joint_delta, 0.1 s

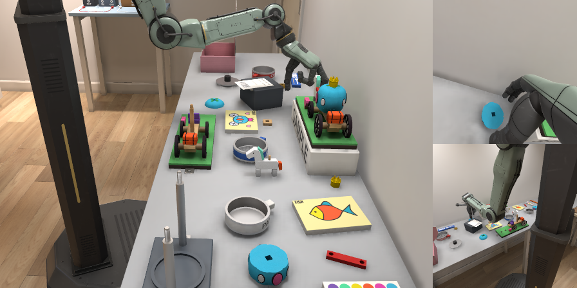R joints 10 15 87 -21 -71 37, 653 -160 69, 0 0 -100, 70 -72 0, 86, tips 19 4 149, 31 109 150, 8 109 150, -13 48 80. Torso joints 718. Base. Camera -82 -1221 558, 32 81 -49, 93 -37 0

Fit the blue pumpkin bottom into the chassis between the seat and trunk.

R498502495494498513501t500500500i500500500m500500500r500500499 B500500500
